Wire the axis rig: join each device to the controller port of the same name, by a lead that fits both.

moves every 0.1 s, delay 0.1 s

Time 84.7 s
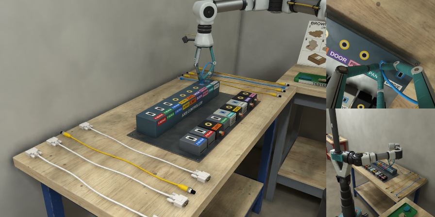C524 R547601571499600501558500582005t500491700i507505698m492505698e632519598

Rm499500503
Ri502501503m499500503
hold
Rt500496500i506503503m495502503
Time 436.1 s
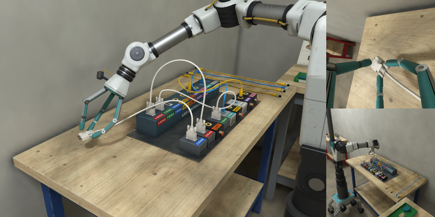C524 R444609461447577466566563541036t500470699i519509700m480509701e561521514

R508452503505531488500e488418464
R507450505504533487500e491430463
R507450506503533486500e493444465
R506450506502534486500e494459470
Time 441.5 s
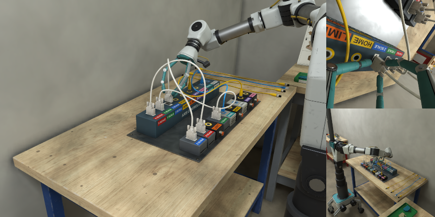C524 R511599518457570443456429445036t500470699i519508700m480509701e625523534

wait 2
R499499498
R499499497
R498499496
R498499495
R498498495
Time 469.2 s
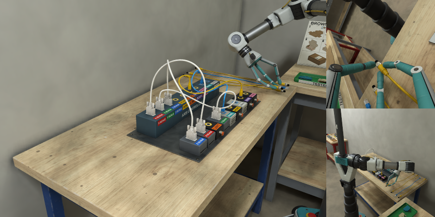C524 R639614581563563454449578537017t500481699i512506702m489506702e673529628

R497491497501501502500
R493481495504503505500
R485464491508506511500
R479449487512509515500
R474437484515511518500
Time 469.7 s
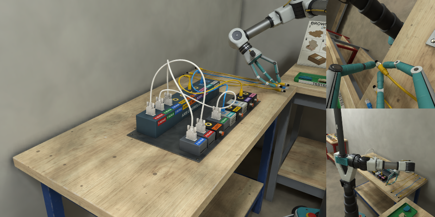C524 R636610580559567455447574541017t500481699i512506702m489506702e676527628

R471431482517512519500
R469430480518512519500e514481500
R468431479519512519500e504477499
R464439477520512518500
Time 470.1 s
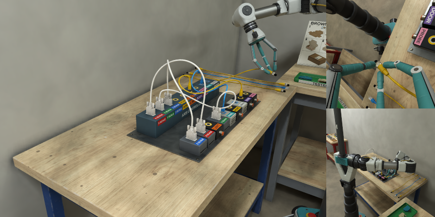C524 R626591576539584462440554559017t500481699i512506702m489506702e683522629

R458450475519512516500
R449468472519512515500
R441483469518512514500
R435493467518511514500
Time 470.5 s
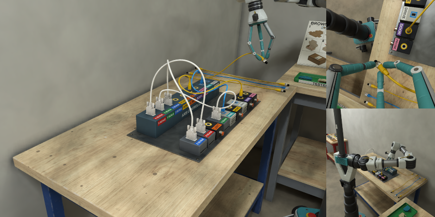C524 R612576570518596478441529576017t500481699i512506702m489506702e677513628

R433499466518511513500e436470474
R431501465519510512500e432469467
R431502465519510512500e430469459
R431502465520510512500
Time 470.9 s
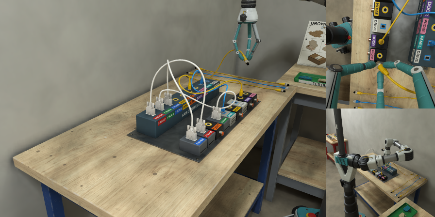C524 R590575561504600496449505586017t500481699i512506702m489506702e656504620

R431502465520510511500
R431503465520510511500
R430504465520510510500
R430504465521510510500
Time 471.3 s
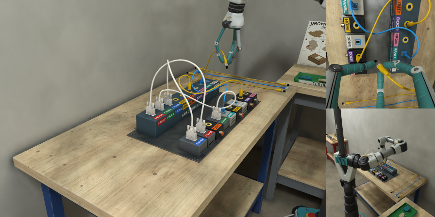C524 R568576552494598518459481589017t500481699i512506702m489506702e633495603

R430504465521510509500e440493416
R430505465521510508500
R432507467520510508500
R441514471518508506500
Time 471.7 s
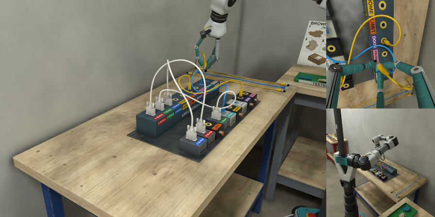C524 R545577544489591540471459586017t500481699i512506702m489506702e613493578

R452523477514506505500
R467533485
R480541491
R489541496502500502500
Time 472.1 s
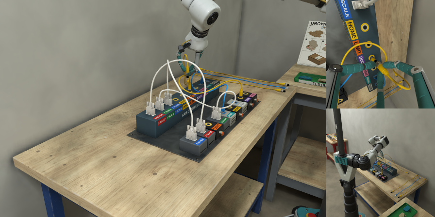C524 R528583537488583555481444580017t500481699i512506702m489506702e602500554

R495537498
R498527498
R500517498
R501509498
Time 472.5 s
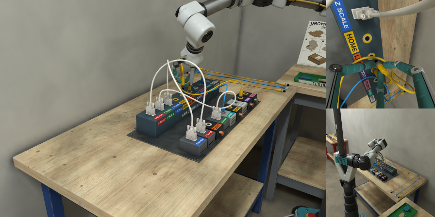C524 R525595536487581557482442579017t500481699i512506702m489506702e599507550

hold
hold
hold
hold
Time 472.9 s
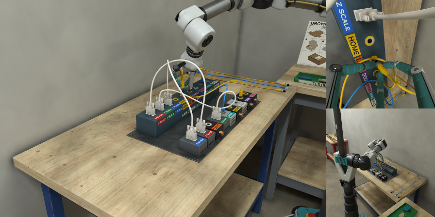C524 R525598536487581557481442579017t500481699i512506702m489506702e599509549

R501500499501500500500
R502502498502500500500
R502504498503500500500
R502505497504500500500
R502505498
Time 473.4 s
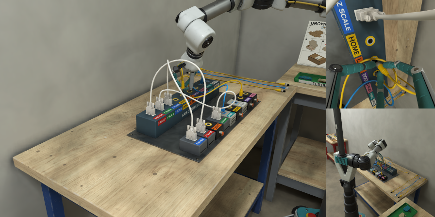C524 R525599536487581558481441578017t500481699i512506702m489506702e598509548

R502504498
R502503499
R501501499
hold
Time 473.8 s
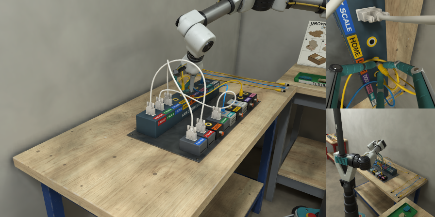C524 R525600536487579560481439577017t500481699i512506702m489506702e598510547

hold
hold
R501500498
R501501498
R501502498
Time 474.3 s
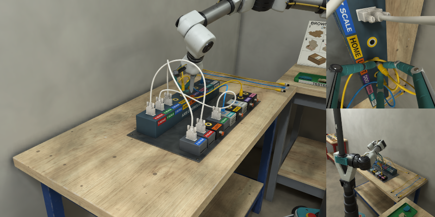C524 R525601536487579560481439577017t500481699i512506702m489506702e598511547

R501502498
hold
R501501499
hold
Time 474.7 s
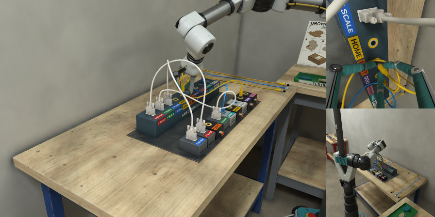C524 R525601535487579560481439577017t500481699i512506702m489506702e598511546

hold
hold
hold
hold
R501500499
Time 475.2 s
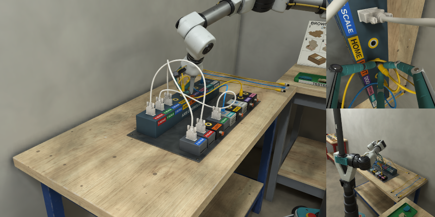C524 R525602535487579560481439577018t500481699i512507702m489507702e598511546

R501502498
R501503498498500500500
R501503498495500499500
R501502499489500498500
R501500501484500496500
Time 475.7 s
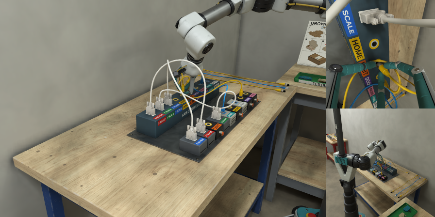C524 R525602535487581558481441578019t500481699i512508702m489508702e598512547

R501498503480500495500
R500498504479500495500
R500500504483500496500
R500501502488500498500
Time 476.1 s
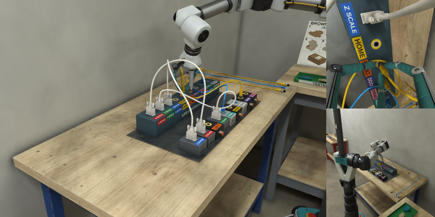C524 R525602535491591541479458588019t500481699i512508702m489508702e600512556

R501502500
hold
R501502499498500499500
hold
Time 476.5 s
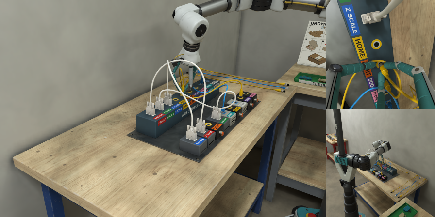C524 R525602535492594534479465591019t500481699i512508702m489508702e601513561

R501502499
hold
Rt500502501i503500498m496500498
Rt500497500i509503497m490503497
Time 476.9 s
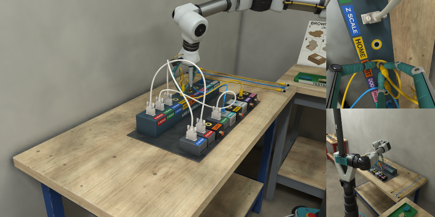C524 R525602535493594533478466591019t500481699i512508702m489508702e601513561

Rt500496500i510504497m489504497
Ri509504498m494504499
Ri506502499m499501500
Ri504501500m502500501
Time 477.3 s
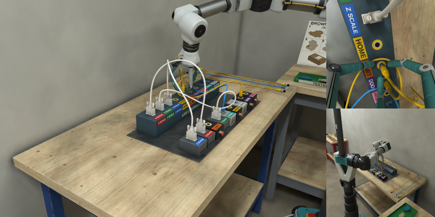C524 R525603535493594533478466592035t500478699i521513698m479512699e601513561

Ri502500501
Ri501499502
Ri500499502
hold
Ri499499501
Ri499498500
Ri499498500
R501497501497500500500
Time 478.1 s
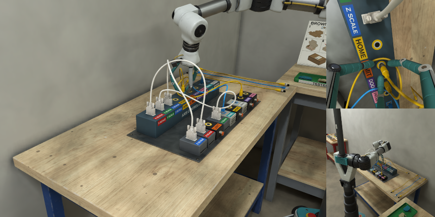C524 R525603535493594533478466592033t500477699i521512700m480512699e601513561

R500494503493500499500i500499500
R499491507488500498500i500499500
R498488510484500497500
R498487511481500496500
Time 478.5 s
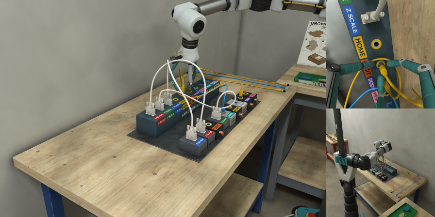C524 R525602536494596526478474594033t500477699i520511699m480512699e602513565

R498486511481500496500
R498488510483500496500i500501500
R499490508486500497500
R500493505490500498500
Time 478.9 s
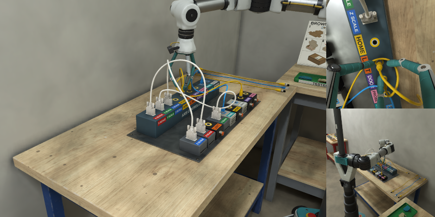C524 R524598538499600506477493597033t500477699i520511699m480512699e605516573

hold
hold
hold
hold
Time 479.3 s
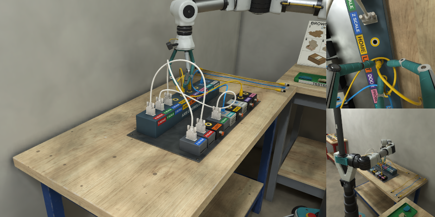C524 R524597539500600500477500597033t500477699i520511699m480512699e606517575

hold
hold
R501500498
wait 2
R502499497t500505500i495497500m505497500
R502499495t500511500i490495500m509494500
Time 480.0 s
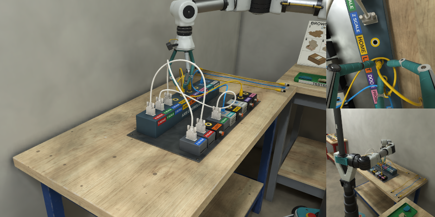C524 R524598538500600499477501597032t500478699i520511699m481512699e606517575

R502499494t500512500i490494500m510494500
R502499494t500505499i493496498m507496498
Rt500517493i478487490m522487490
Rt500528487i465480481m535480481
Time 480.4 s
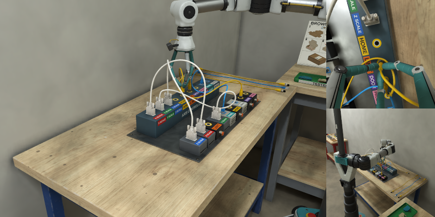C524 R524598537500600500477500597007t500490699i509505698m492505698e606517575

hold
hold
R501499498i469483483m531482483
Rt500523490i470483484m530483484
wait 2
Rt500522491m529483485
R501501499
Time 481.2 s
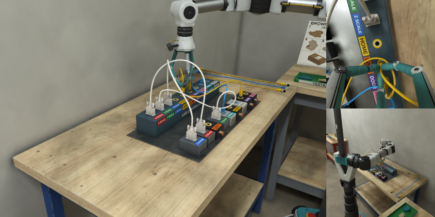C524 R524598537500600500477500597002t500493697i507504698m493504698e606517575

R501504500i471484485
R501507500
R501510500
R501513500t500521491m528484485
R501515499
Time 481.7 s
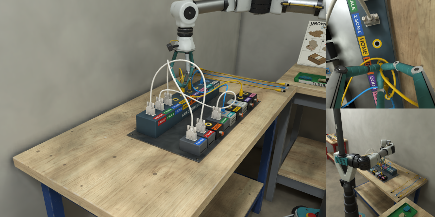C524 R524598537500600499477500597002t500493697i507504697m493504697e606518575

R501517499
R501518499t500523490i470483484m530483484
R502517499t500524490i469483484m531482484
R502517499t500525489i468482483m532482483
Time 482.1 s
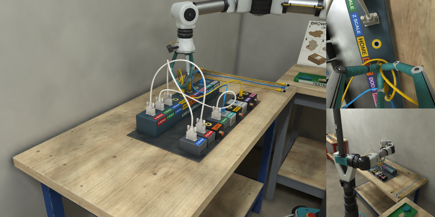C524 R524600537499600499477500597002t500493697i507504697m494504697e605519575

Ri466481482m533481483
Rt500525489
Rt500526489m533481482
hold
hold
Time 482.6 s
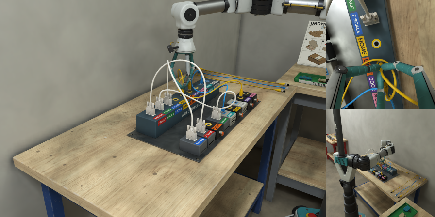C524 R524600537499600499477500597002t500494697i507504697m493504697e605519574

R501513498t500522490i470483484m530483484
R501509498t500507496i486492494m514492494
R501505498t500490501i505503501m495503501
R502502499t500484503i513507503m488507503
R502501498t500484504i515509504m486509504
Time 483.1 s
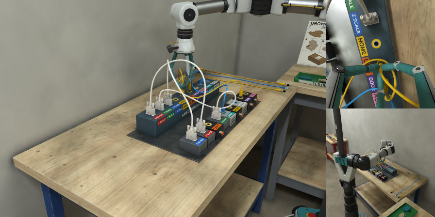C524 R524600537499600500477500597008t500488697i508505696m492504696e605519574

Rt500493501i510506502m485509505
R502495499t500499500i505503501m496502501
R502493499t500501500m501499500
R501491499i502500501
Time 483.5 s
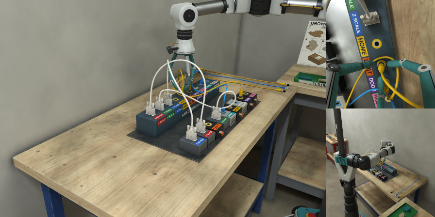C524 R524600537500600500477500597035t500477699i520512699m478513700e605519575

R501491499
R501492498i501499500m501499500
Ri500499500
hold
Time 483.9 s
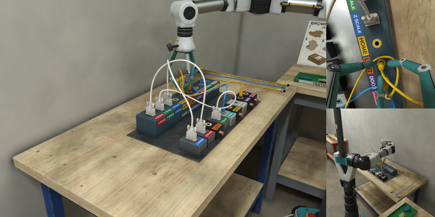C524 R524598537500600499477500597034t500477700i521512700m480511700e606518575

hold
R501499499
Ri500499500
Rt500498500i502501500m498501500
Rt500492500i508504500m493504500
R501498498t500487500i515508500m488507500
R501496498t500484500i520511499m486508500
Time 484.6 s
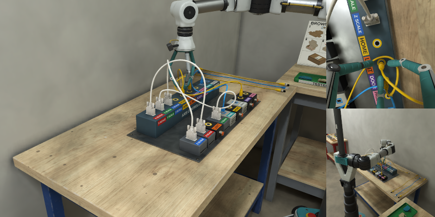C524 R524598537500600499477501597039t500474700i522513700m478513700e606518575

R501492498t500485500i522513499m486508500
R501484498i519510499
R501476498i515506499
R500470499
